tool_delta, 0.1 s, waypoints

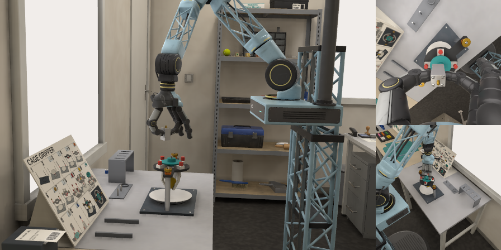R -78 306 1687, -1 100 0, 79 1 61, 22, tips 0 -24 156, 30 98 176, 0 21 159, -30 95 176. Base. Camera 574, 0 15 99, 100 -3 0

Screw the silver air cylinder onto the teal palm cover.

R472510515500499502486t500515493i500500500m500476486r500500500 B500500500
